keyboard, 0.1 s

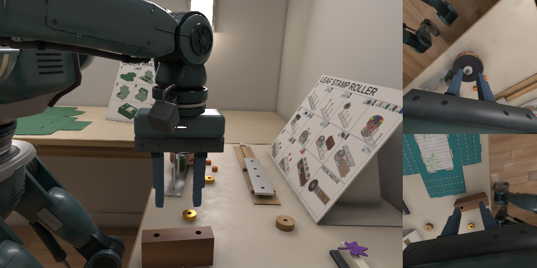R -25 198 363, 0 100 0, -99 0 -10, 40. L -38 242 794, 0 100 -1, 77 0 63, 30. Base. Camera 328, 1 28 96, 100 -3 0

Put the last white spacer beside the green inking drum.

L> d17 r4 w14 e3
